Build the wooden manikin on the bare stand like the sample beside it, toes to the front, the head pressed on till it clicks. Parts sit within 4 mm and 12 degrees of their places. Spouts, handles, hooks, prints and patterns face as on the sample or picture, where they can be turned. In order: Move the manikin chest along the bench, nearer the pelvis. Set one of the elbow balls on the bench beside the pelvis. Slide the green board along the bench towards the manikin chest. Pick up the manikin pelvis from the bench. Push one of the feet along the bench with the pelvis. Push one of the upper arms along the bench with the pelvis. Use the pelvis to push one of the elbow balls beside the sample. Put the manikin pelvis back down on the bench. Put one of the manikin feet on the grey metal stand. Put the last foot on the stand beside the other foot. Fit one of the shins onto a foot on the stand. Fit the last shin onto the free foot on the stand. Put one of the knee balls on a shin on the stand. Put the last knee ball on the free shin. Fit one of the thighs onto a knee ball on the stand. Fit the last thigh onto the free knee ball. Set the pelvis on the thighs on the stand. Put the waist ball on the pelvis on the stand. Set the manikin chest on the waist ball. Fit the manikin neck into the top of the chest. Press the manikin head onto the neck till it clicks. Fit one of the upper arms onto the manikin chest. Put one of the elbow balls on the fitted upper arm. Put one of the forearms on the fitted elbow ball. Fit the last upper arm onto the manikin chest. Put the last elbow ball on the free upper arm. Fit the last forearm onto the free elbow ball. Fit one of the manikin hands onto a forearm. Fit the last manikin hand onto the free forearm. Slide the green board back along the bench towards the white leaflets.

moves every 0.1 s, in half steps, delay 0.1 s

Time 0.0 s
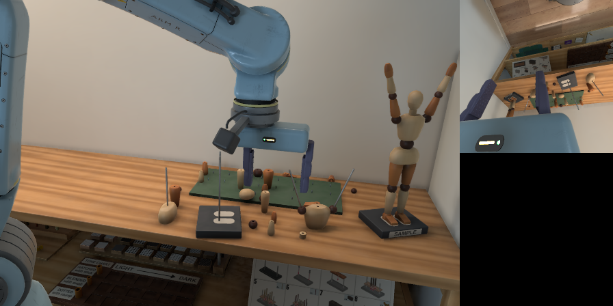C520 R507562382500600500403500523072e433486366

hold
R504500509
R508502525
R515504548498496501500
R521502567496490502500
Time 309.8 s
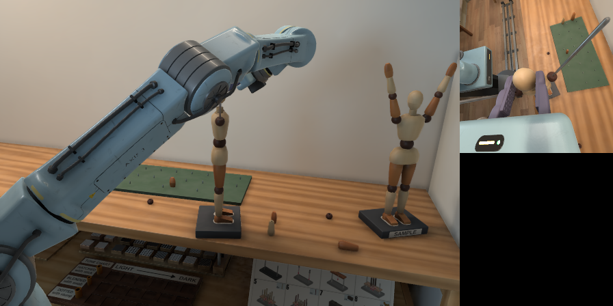C520 R492545480420556520525501597033e485527406

hold
hold
R500504500
R500510500
R500512500
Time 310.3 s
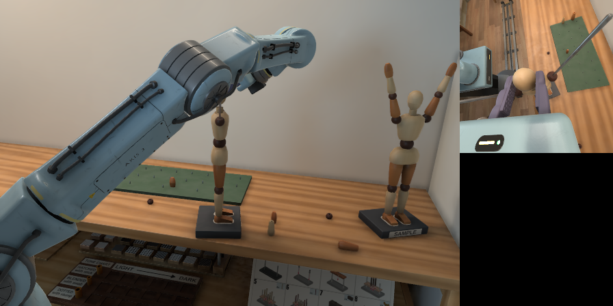C520 R492546480420556521525501597033e485527405

R500512500
R500514500
R503516501e507506495
Re507506497
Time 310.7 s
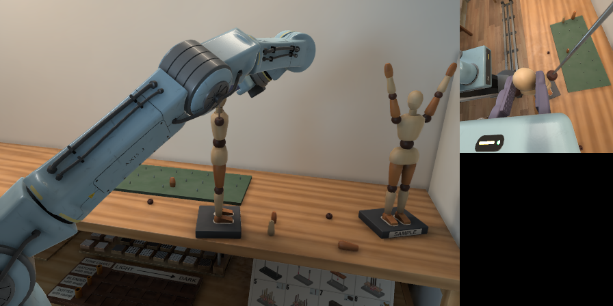C520 R492548480420556521525501597033e485526405

hold
hold
hold
R500504500
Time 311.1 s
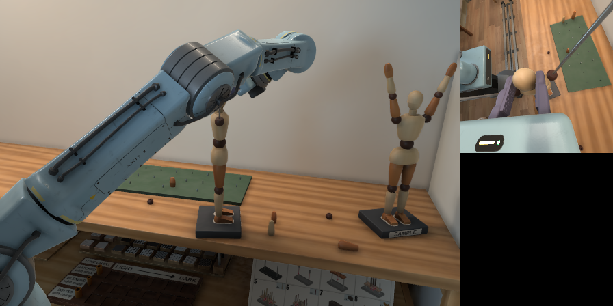C520 R493548480420556521525501597033e486527405

R498500501
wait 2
R500500500
hold
R500500500500500500511
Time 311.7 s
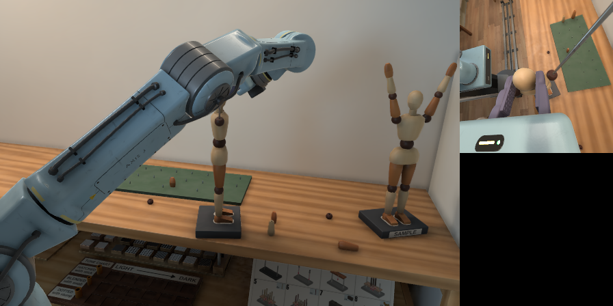C520 R492548480420556520525501597033e486527405

hold
hold
hold
R500496500
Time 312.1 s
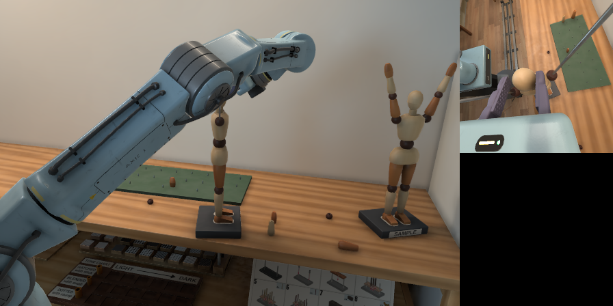C520 R492548480420556520525501597044e486527405

R501484502
R500468504
R490448508
R478438509500502500500
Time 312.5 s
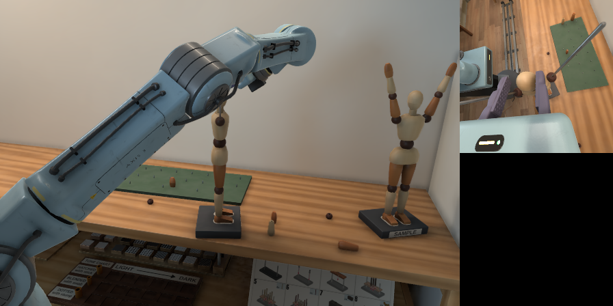C520 R492543481420557520525501597044e485527406

R453448517499504498500
R430468525499506498500
R416492532498510496500
R414510538498514496500
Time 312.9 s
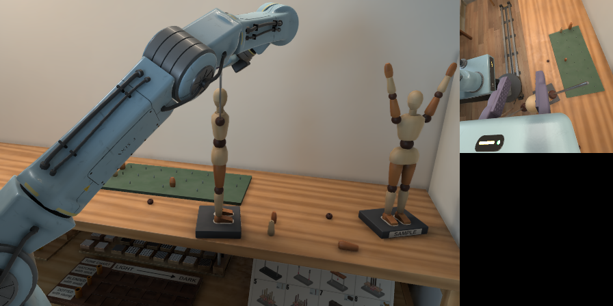C520 R481534485421558523529501596044e479521407

R414524544498518494500
R414532548497522493500e446454490
R416538552498526490500
R417546556498528490500
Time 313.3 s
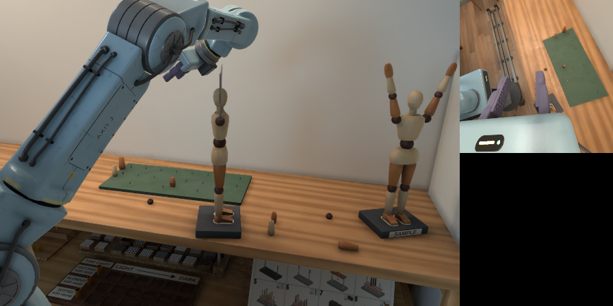C520 R462539494428562532542501591044e467510404

R417552562496528491500
R423554564494528492500
R428556567494528492500
R429560568494528492500
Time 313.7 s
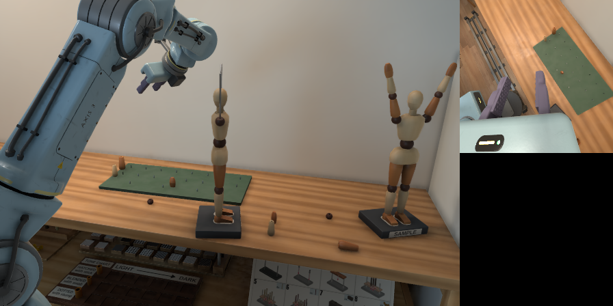C520 R445550508440567544560501580044e455505408

R430564572494528492500
R437564573495528493500
R440566575493528494500
R444568575492528492500
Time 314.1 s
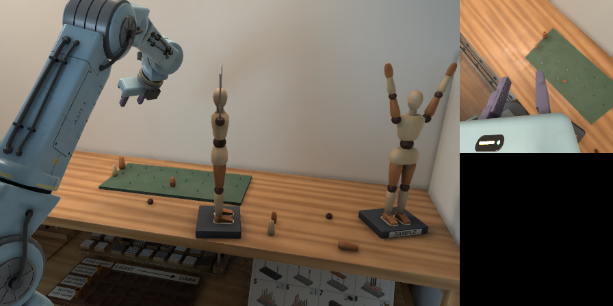C520 R430564523453572551575501566044e445507418

R446572579492528492500
R450574579492528492500
R457576578493528494500
R458576578493528494500
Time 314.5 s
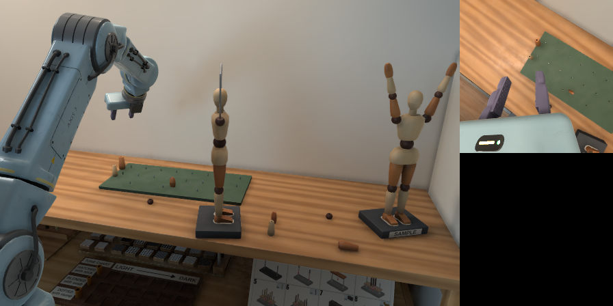C520 R419579540468577555587501549044e432516432

R464582575493524494500
R467586572494520496500e452594567
R475590566495516498500e463602563
R481592558497512497500e471602555
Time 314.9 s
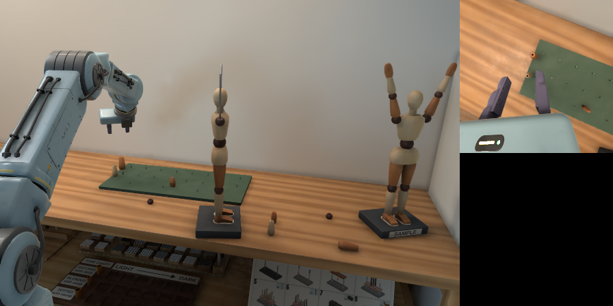C520 R412596556480581555594501533044e420533447

R486584540499508498500
R495570524
R498548512
R498534505499500498500
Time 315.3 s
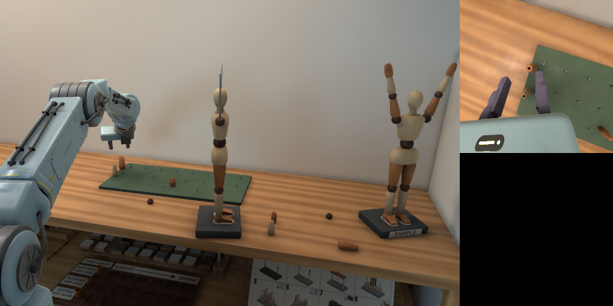C520 R410612563483582555596501528044e415550456

R500520500
R500512500500500500500
hold
R500504500
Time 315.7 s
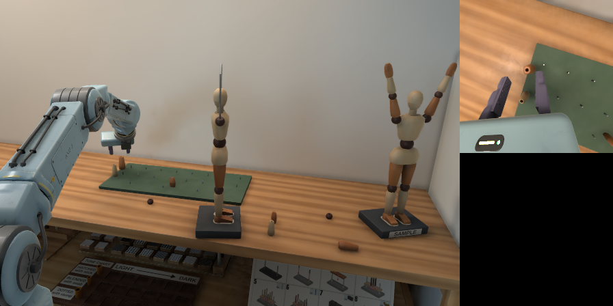C520 R410616564483582555596501528044e415553457

hold
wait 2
R499510503500500500490
R497522508
R494536511
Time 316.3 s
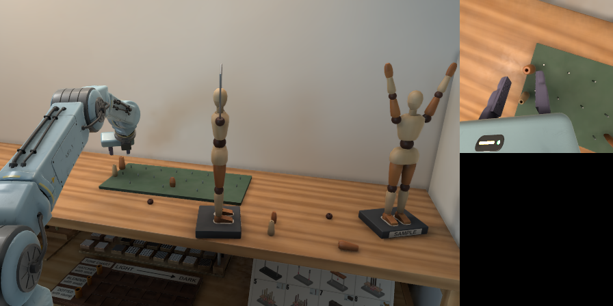C520 R410617564483582555596501528043e415554458

R494544511
R493546509
R494540507
R494528502
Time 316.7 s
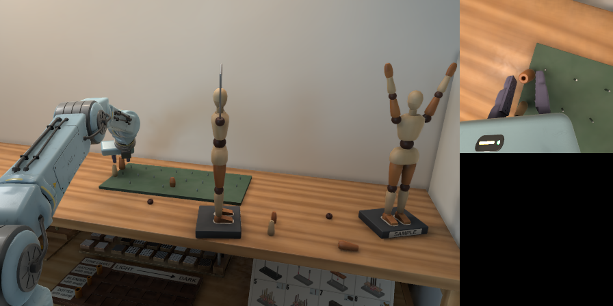C520 R408626566483582555596501528034e415563460

R496518502
R496512500
hold
hold
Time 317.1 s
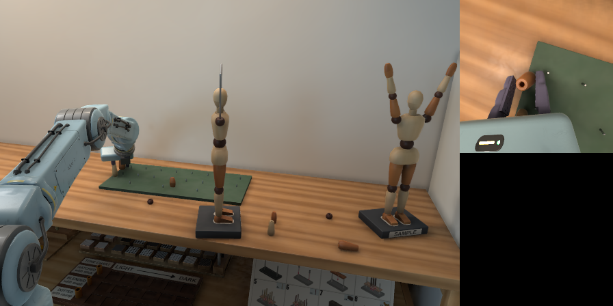C520 R407630567483582555596501528034e414566461

R500500500
hold
hold
R500500500500500500483
hold
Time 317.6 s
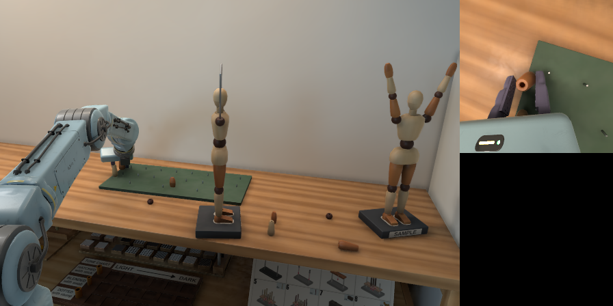C520 R407631567483582555596501528034e414566461

hold
hold
R502492499
R503478497
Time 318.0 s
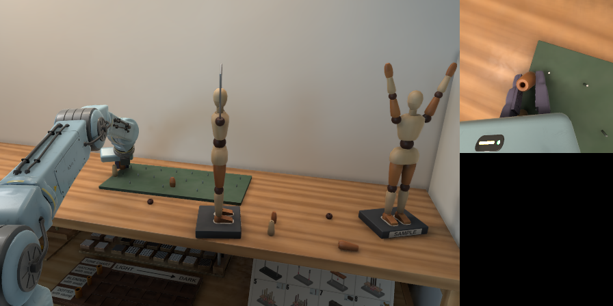C520 R407631567483582555596501528020e414566461

R513460488500500500495
R527446476
R542432465
R554424458
